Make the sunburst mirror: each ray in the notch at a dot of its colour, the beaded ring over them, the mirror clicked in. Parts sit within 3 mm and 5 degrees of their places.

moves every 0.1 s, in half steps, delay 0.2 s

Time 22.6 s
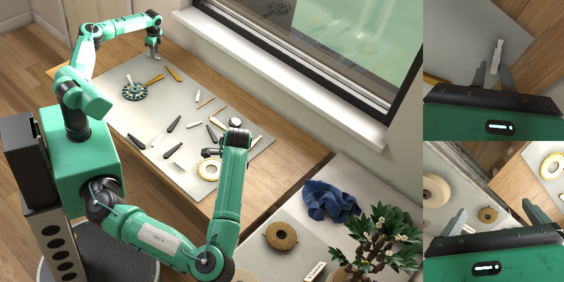C549 R529805473500600500483500599110e512776385 L442875725500600499537500593027e382801656

hold
L496504502500500500497
L495512504500500500497
L495522504
L498524501
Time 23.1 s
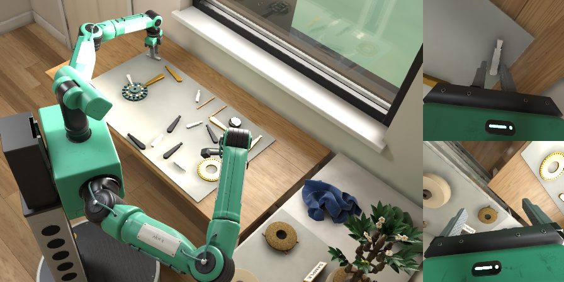C549 R529805473500600500483500599110e512776385 L442876725500600500537500593024e383801656

L499520498
L499512498
L499504498
hold
hold
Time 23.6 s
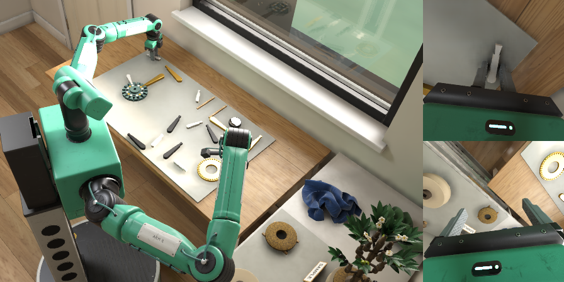C549 R529805473500600500483500599110e512776385 L442881726500600500537500593024e384803656

hold
L499496498500500500485
hold
hold
hold
hold
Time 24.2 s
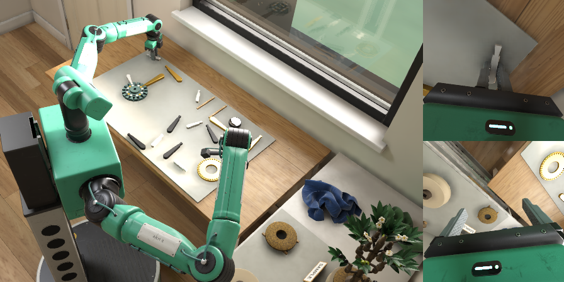C549 R529805473500600500483500599110e512776385 L442881726500600500537500593015e384803656

hold
L498496496
L498492496
L499482498
L499470498
L497458493502492499500
L496446480502482499500
L490448461500464500500
L487464440500446500500e445482493
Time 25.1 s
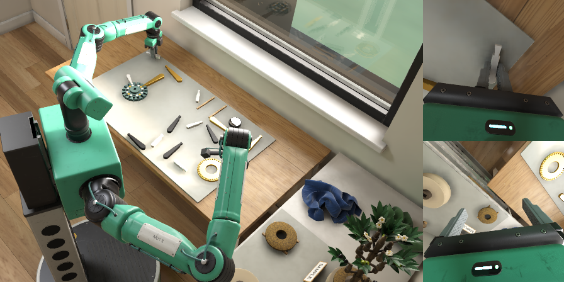C549 R529805473500600500483500599110e512776385 L442875725500600500534500594015e380801656

L484482424498428501500e435492491
L485492411497414499500
L483498407497408499500
L482498403499406498500
L481498406499408498500
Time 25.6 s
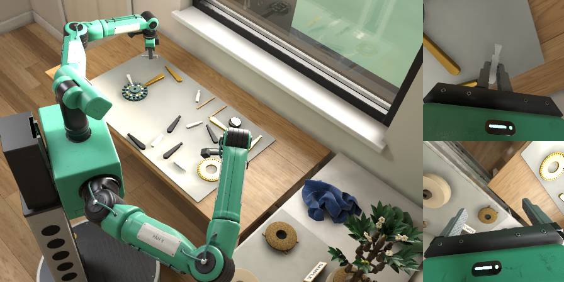C549 R529805473500600500483500599110e512776385 L439869710500600501483499599015e365799655

L481502406497408499500
L484512418497420499500
L487528436498436501500
L492534456498456501500
L496530476498476501500
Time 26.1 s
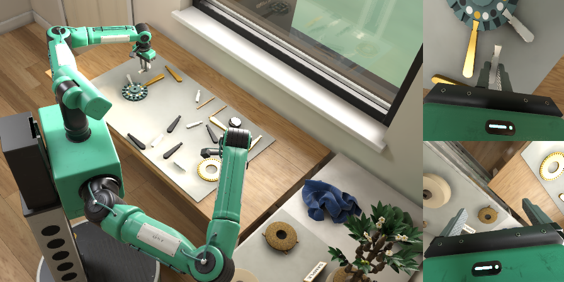C549 R529805473500600500483500599110e512776385 L434871685500600501415500552015e348802650

L498518490
L498508496499498498500
hold
hold
hold
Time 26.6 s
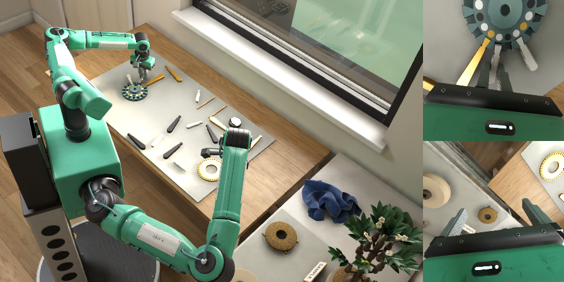C549 R529805473500600500483500599110e512776385 L433877681500600500407500538015e347803649

L499500498
L501504497
L499508498
L499508498
L499508498
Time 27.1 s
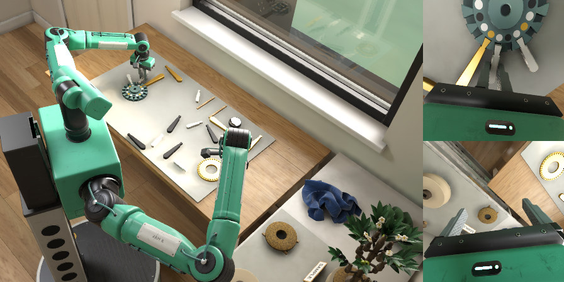C549 R529805473500600500483500599110e512776385 L433878681500600500407500538015e348803649

L499510498
L499510498
L499508498
L499506498
hold
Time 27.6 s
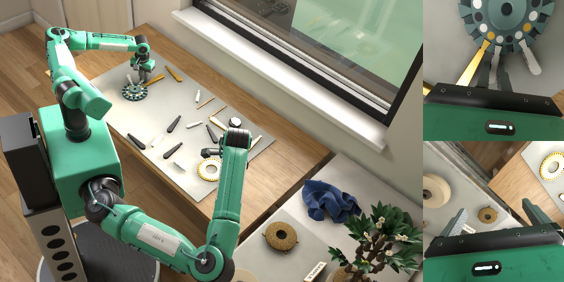C549 R529805473500600500483500599110e512776385 L433881681500600500407500538015e349803650

hold
hold
hold
L499498498500502500513
hold
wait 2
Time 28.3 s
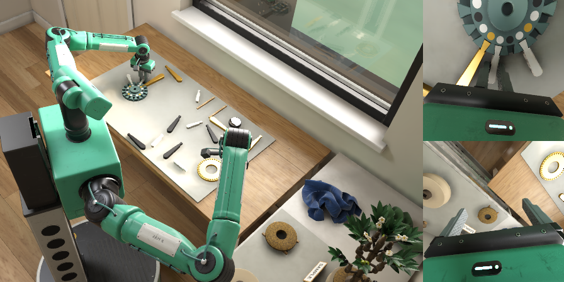C549 R529805473500600500483500599110e512776385 L433881681500600500408500539028e349803650

hold
L499492498
L499484498
L499474498
L504462494500504500500
L515450485501512502500
L535448470503526501500
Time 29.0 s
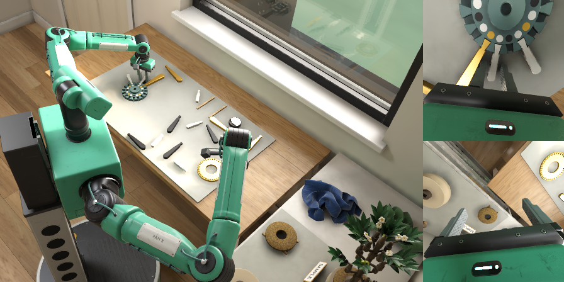C549 R529805473500600500483500599110e512776385 L433878681500600500408500539028e348803649

L562460451502546499500
L583476435500562500500
Re500500500 L598490425500574500500e583482525
L606496417500580500500e598476525
L606496417500580500500
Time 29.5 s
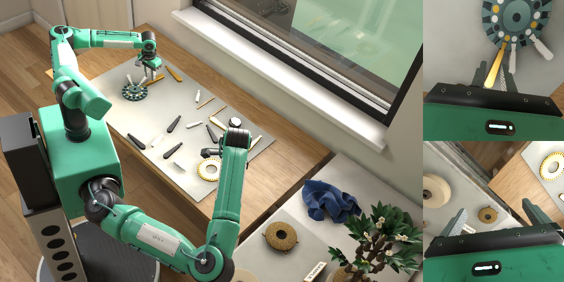C549 R529805473500600500483500599110e512776385 L447869670500600500428500570028e360800653

L607498414500582500500
L607498414500582500500
L607498416500582500500e617482504
L607498416500580500500e625484496
L606496419502580499500e623484488
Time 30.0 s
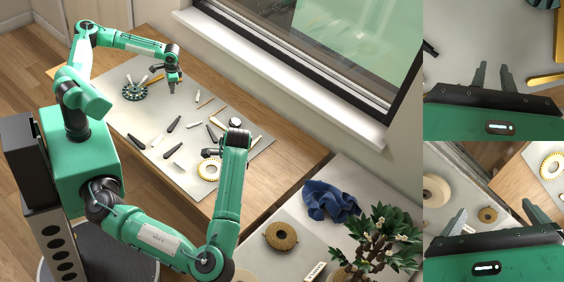C549 R529805473500600500483500599110e512776385 L472869650500600500487500599028e381796656

L607498414500582500500
L607498416499582498500
L606498419499580498500
L606498419501582497500e622502455
L606498417502582499500e623502447
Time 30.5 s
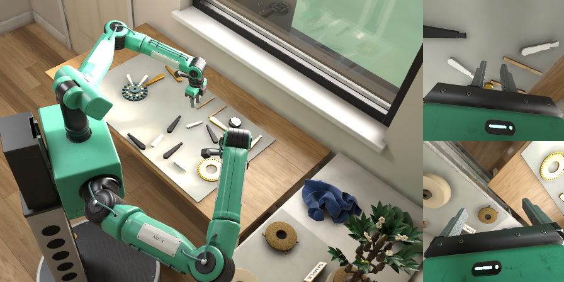C549 R530805473500600500483500599110e512776385 L504869626500600500563500577028e419794650

Re503506503 L607496416502582499500e617504438
L606496419500580500500e611508430
L606498417500582500500e610516422
L606496419501582497500e603516416
L605498420501582497500e601522406
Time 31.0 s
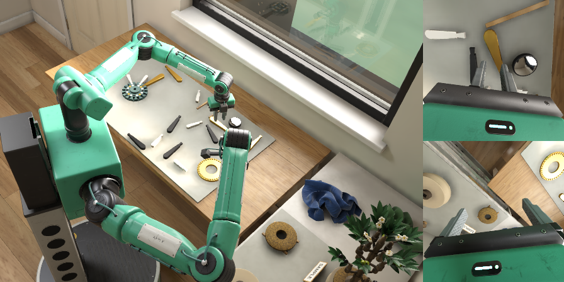C549 R530805473500600500483500599110e512777385 L532869604499600500599501515028e449795633

L603500420499580498500e596522395
L593506429500572500500
L574516444501558497500
L549526461501540497500
L525526483501522497500
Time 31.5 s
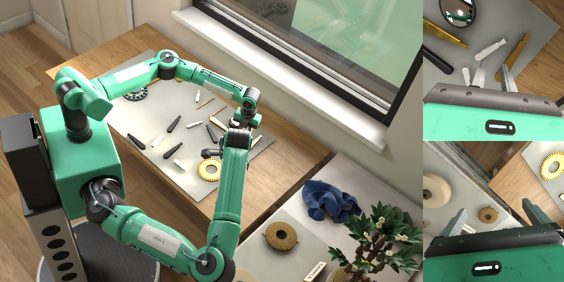C549 R530805473500600500483500599110e512777385 L558870584499600499585501448028e471800607

L509518496501510497500
L501508502
L498500501500500500500
hold
hold
